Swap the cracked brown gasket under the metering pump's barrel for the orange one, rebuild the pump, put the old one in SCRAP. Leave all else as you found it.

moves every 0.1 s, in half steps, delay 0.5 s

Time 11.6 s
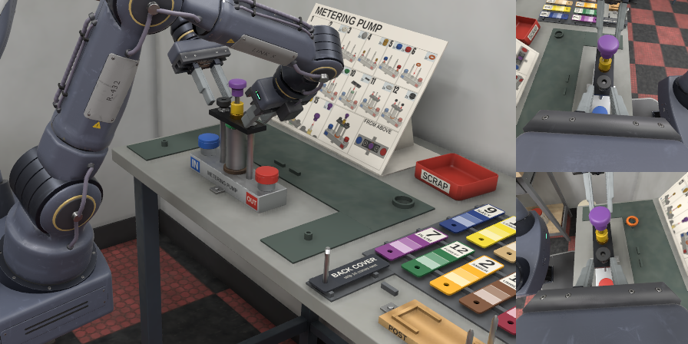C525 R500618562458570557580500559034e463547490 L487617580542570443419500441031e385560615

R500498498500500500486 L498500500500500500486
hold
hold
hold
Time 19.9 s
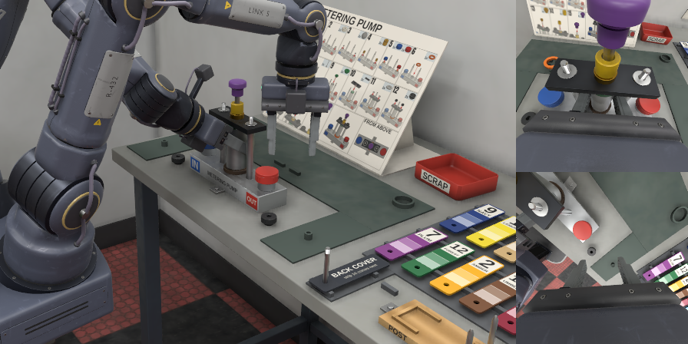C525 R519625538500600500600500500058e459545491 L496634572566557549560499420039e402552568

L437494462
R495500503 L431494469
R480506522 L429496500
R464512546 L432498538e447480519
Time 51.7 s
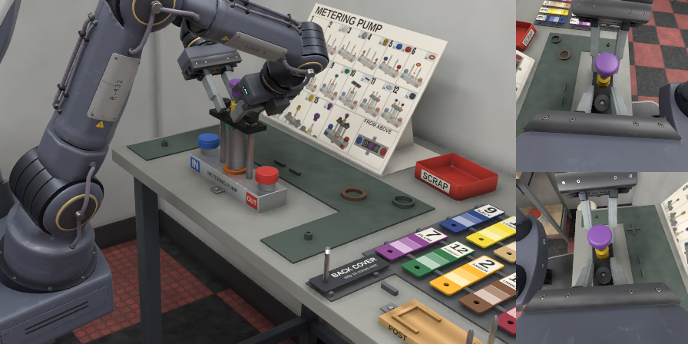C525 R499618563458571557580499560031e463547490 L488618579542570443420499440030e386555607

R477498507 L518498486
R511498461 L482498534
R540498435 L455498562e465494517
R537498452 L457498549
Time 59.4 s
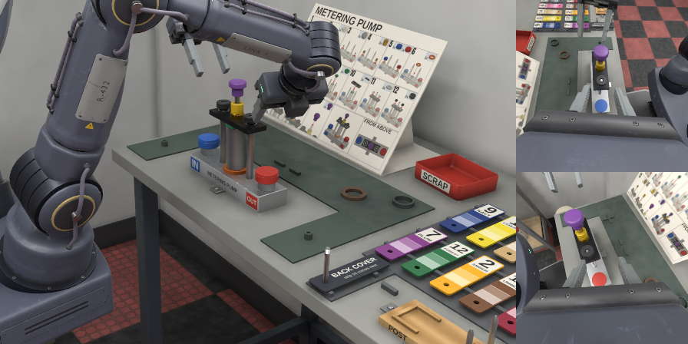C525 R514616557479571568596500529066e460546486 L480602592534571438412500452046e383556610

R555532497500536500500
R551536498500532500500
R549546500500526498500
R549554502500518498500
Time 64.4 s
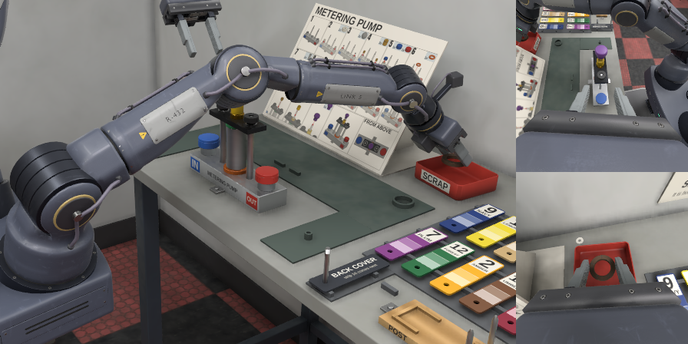C525 R604642580561571536551501414048e493590536 L478597596534571438412500452046e382555611

R498522498
R498508498
hold
hold
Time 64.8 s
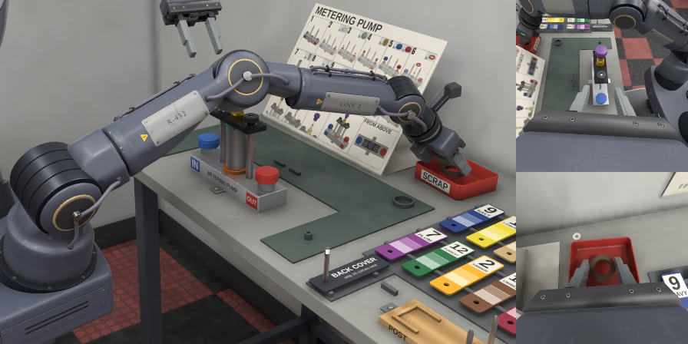C525 R604650580561571536551499414048e494594537 L478598596534571438412500452046e382555611

hold
hold
hold
R486472493
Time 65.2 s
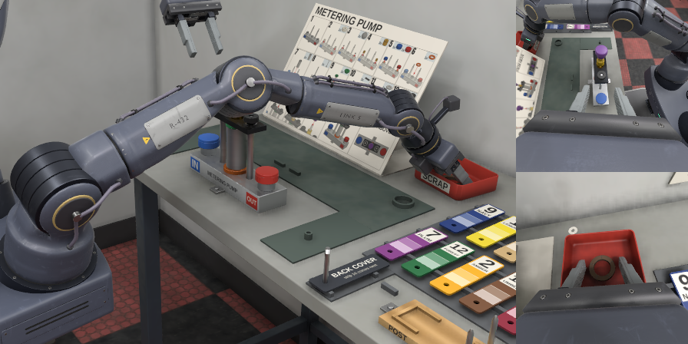C525 R604653580561571536551499414062e495595537 L478597596534571438412500452046e382555611

R475444487e476452503
R459420480e461426500
R449422471e453418491
R442420465e447412482
R440426465e447422478
R449438471e455438480
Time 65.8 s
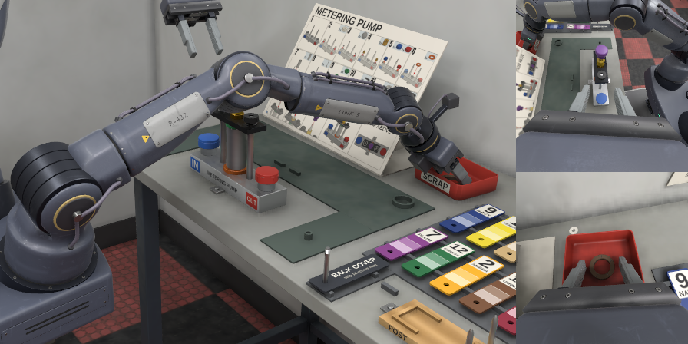C525 R602648578561570536551499414062e492589537 L478597596534571438412500452046e382555611

R461456477e467460486
R479478488
hold
hold
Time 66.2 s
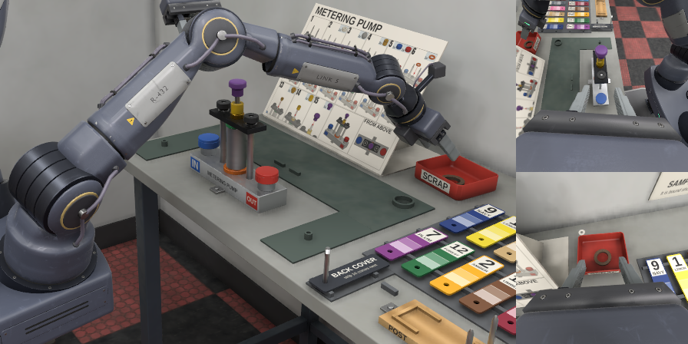C525 R591632572561570536551500414062e481570534 L478597596534571438412500452046e382555611

hold
hold
hold
hold
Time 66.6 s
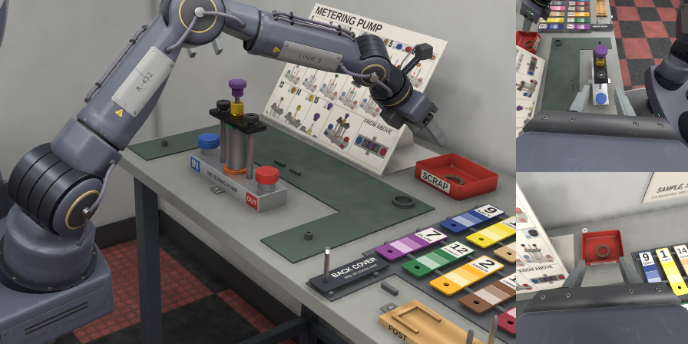C525 R586626569561571536551499414062e476564531 L478597596534571438412500452046e382556611

hold
hold
hold
hold
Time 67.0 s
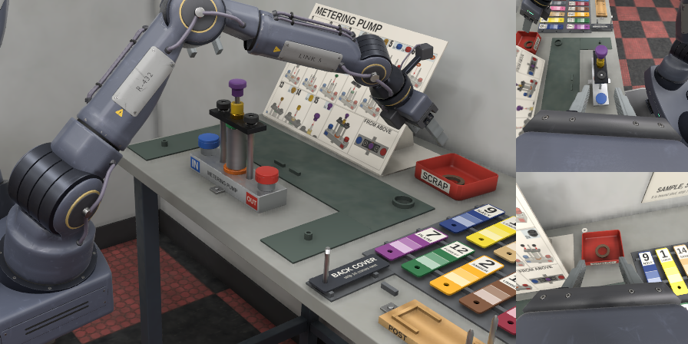C525 R586626569561571536551499414062e476564531 L478597596534571438412500452046e382556611

hold
hold
hold
hold
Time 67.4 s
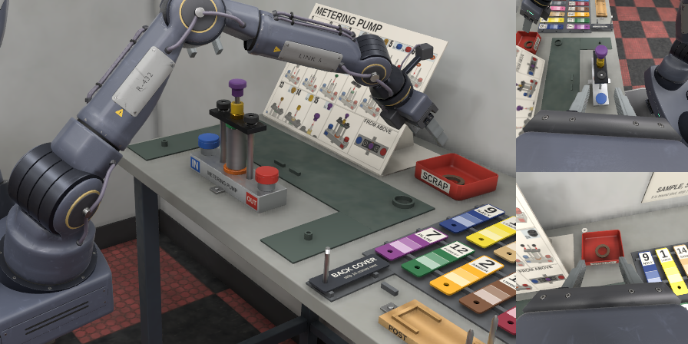C525 R586626569561571536551499414062e476564531 L478597596534571438412500452046e382556611

done
